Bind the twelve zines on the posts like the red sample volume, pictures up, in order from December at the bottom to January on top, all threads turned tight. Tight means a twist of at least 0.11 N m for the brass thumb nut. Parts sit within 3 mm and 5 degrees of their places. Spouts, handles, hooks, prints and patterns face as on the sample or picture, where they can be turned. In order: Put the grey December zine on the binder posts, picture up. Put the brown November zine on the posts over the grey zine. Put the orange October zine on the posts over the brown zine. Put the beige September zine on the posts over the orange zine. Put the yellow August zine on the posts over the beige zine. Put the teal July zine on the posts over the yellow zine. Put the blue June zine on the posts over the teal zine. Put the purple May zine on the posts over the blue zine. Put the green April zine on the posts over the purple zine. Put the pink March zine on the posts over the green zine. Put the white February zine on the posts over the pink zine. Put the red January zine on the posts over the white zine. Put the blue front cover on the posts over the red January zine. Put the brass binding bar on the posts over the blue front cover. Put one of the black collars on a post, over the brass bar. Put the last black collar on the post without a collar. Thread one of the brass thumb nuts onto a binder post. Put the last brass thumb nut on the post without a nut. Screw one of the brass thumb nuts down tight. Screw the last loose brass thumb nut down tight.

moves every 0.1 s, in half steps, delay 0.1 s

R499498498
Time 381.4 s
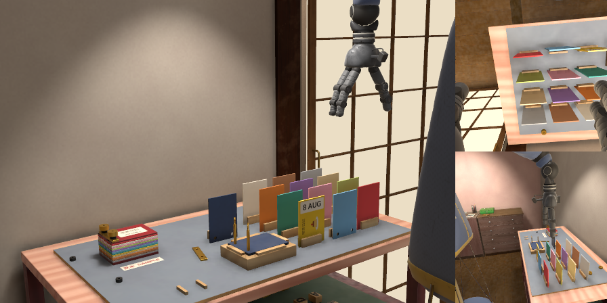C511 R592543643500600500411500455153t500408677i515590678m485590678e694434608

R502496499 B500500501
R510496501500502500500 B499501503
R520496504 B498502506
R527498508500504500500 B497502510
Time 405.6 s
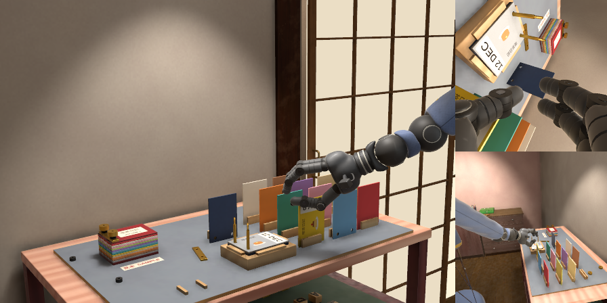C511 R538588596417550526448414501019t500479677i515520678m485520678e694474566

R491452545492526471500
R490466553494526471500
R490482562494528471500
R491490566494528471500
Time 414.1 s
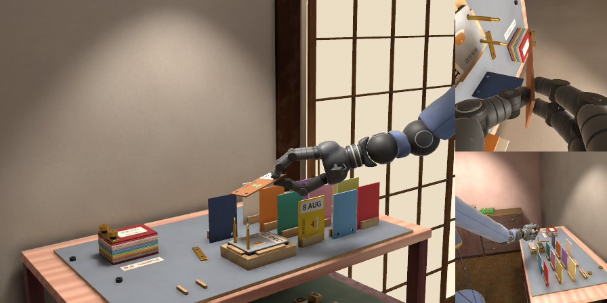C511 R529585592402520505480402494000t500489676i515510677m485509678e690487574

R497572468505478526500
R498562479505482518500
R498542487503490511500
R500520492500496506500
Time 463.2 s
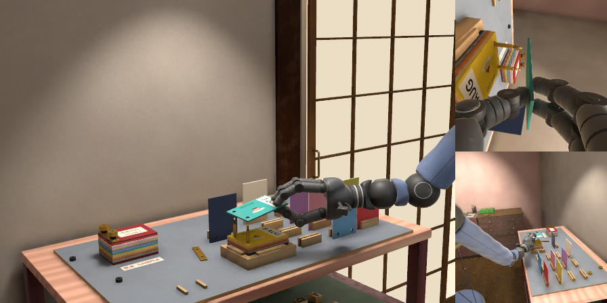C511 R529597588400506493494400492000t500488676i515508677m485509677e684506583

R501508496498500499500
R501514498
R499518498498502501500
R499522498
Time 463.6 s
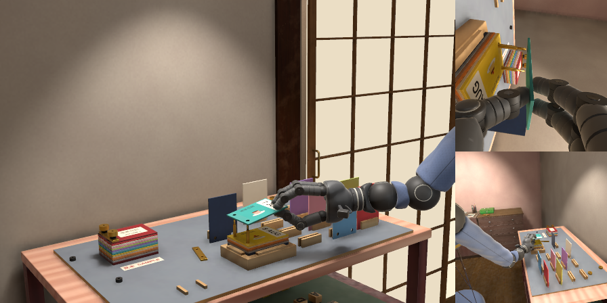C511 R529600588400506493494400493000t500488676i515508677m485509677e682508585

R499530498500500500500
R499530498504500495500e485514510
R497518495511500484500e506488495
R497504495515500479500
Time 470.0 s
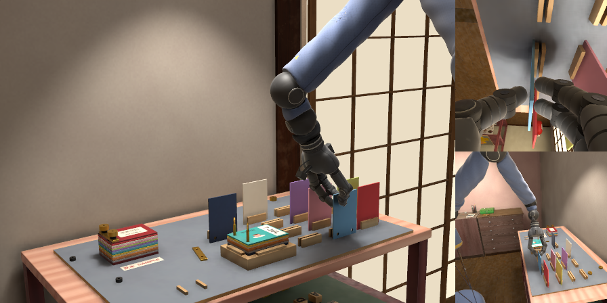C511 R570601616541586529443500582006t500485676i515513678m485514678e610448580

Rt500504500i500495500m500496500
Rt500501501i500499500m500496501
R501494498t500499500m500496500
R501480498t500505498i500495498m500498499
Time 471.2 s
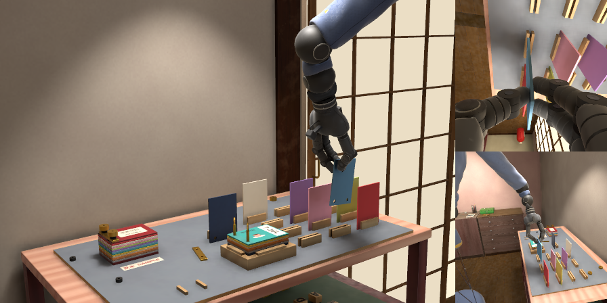C511 R570574615521591536433486573000t500489676i515509678m485510677e635428561

R491446489505480526500e617500466
R486464483506478529500e616516474
R479486481505476531500
R477502479505476531500
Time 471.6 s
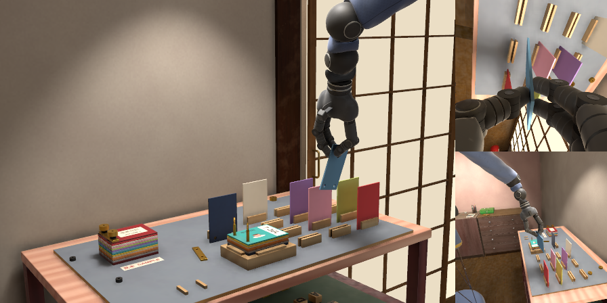C511 R566566613496591541427469561000t500489676i515509678m485510677e659430554

R476512476506476529500
R474514476505476531500
R472514475505476531500
R472514475507476531500
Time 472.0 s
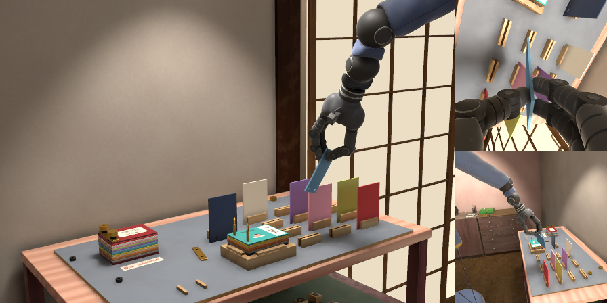C511 R560570608470586542427451547000t500489676i515509678m485510677e680443554

R474514476507476531500
R474514476505476531500
R473514477505476531500
R471516477505476531500
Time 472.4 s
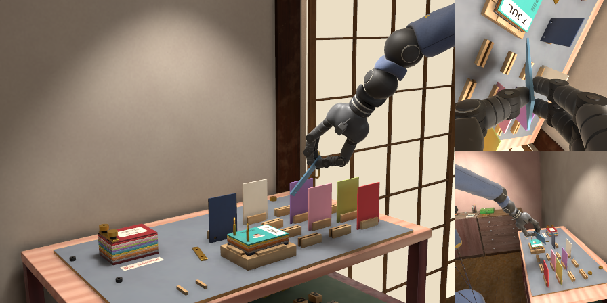C511 R553573604445574538432434532000t500489676i515509678m485510677e697460554

R471516479505476531500
R471516479505476531500
R471516479507476531500
R471518479507476531500e531576509
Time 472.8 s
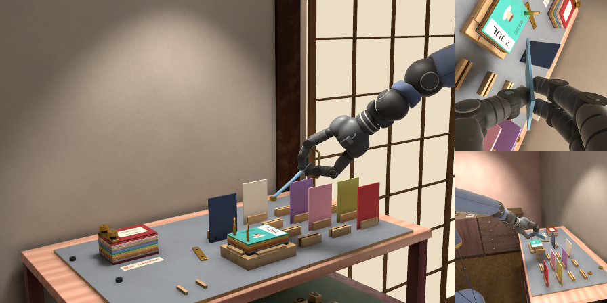C511 R547577599425558530444419518000t500489676i515509678m485510677e709480555

R473518479506476529500e517566513
R473518479506476529500e509574519
R469518478505476531500e507586525
R470520481505476531500e497586530
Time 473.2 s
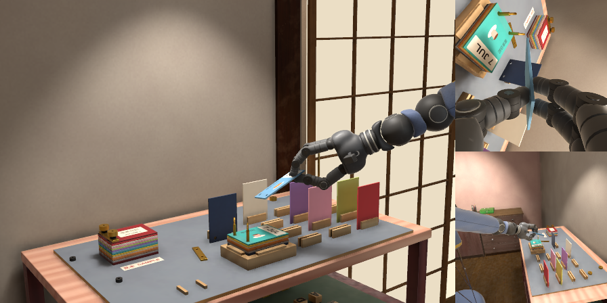C511 R540580595410539518461408506000t500489676i515509678m485510677e712494558

R468524480505474531500e489586536
R468532480506476529500e479584542
R467548478506476529500e462592551
R467560478506478529500
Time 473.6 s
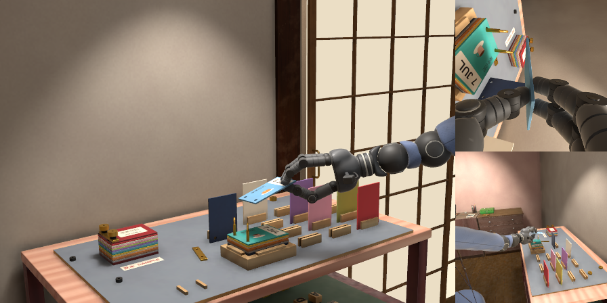C511 R534587591402518503482402496000t500489676i515509678m485510677e708511566

R472558483506482523500
R479544487504488516500
R490524491
R495508494
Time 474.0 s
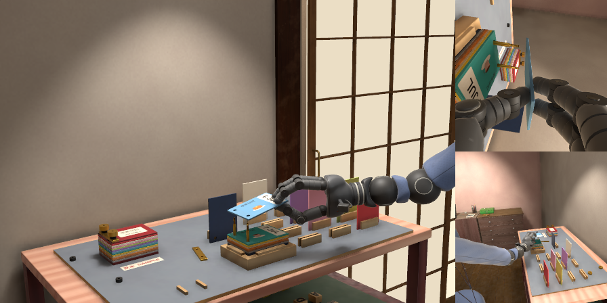C511 R529597588400506494495400493000t500489676i515509678m485510677e700523574

hold
hold
hold
R501506498498500501500
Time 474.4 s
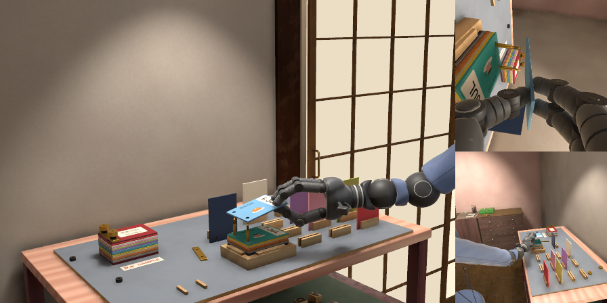C511 R529597588400506494494400493000t500489676i515509678m485510677e700523574

R499516496494500505500
R499520496
R499520498
R501524498
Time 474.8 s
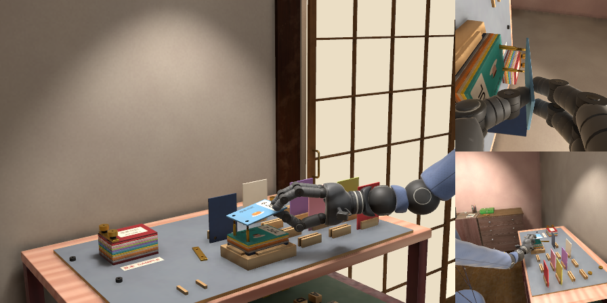C511 R529601587400504494496400495000t500489676i515509678m485510677e698526576

R499526498501500496500
R497516495508500488500
R495502494515500479500
R498496493511500483500
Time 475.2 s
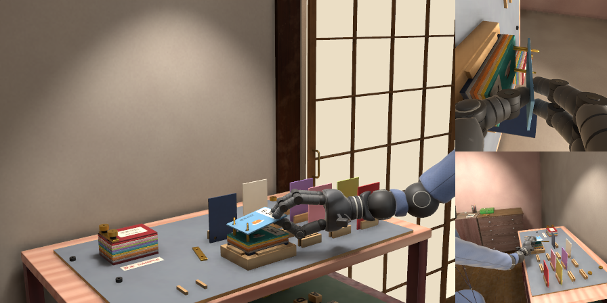C511 R529605587401512494489401490000t500489676i515509678m485509677e697522577

hold
R497498497
hold
Rt500516493i500487495m500488495
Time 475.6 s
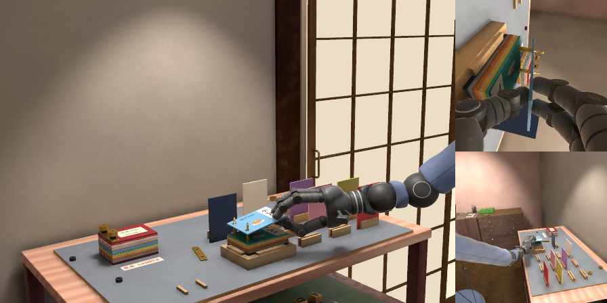C511 R529605587401515494486402488000t500489676i515509678m485509677e697520577

R495500496t500505498i500495499m500496499
R495502496t500499500i500501500m500501500
Rt500498500i500502500m500502500
R497498497t500497500i500503500m500504500
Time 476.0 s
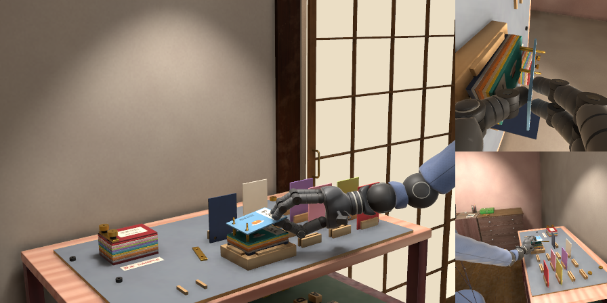C511 R528606587401515494485402488003t500486676i515511678m485511677e696520577

R502498501501502498500t500497500i500504500m500504500
R507502504501504496500t500497499i500503499
R512504508501508496500e511502493
R516506511500508494500e514500489
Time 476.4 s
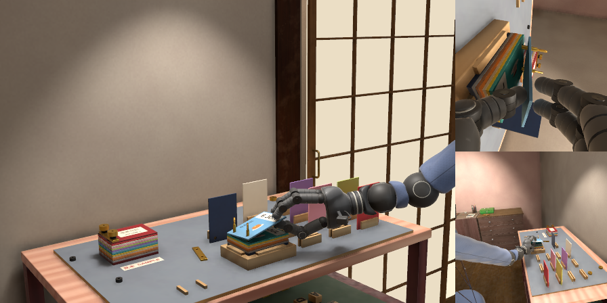C511 R530606588402517497483402488009t500483676i515514678m485514677e698520576

R517506511500508492500
R516506511500508492500
R512504508500508494500t500501500
R510506507499508496500
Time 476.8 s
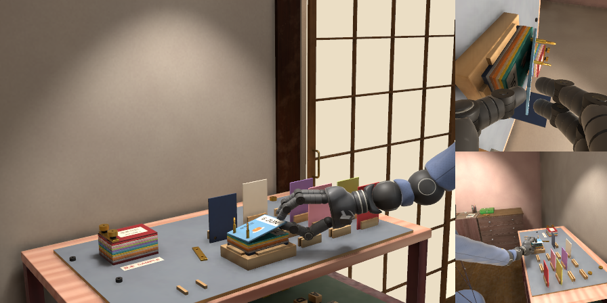C511 R533608591403522503477403490010t500482675i515514677m485514677e700518574

R508514507501506496500
R509518505501506496500t500497500i500505500m500503500
R516502496499504496500t500496501m500504501
R524476490500504494500i500504501m500504501
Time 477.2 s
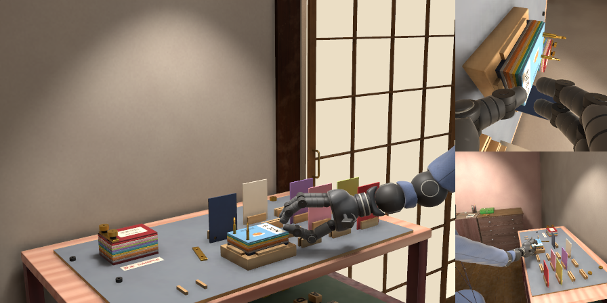C511 R536611592403525507474404491014t500481676i515517677m485516677e701517573

R520444496498512487500m500503501
R510420507494520477500e530432463
R502412513494526471500e518418468
R501418519495526469500m500501500e505414476
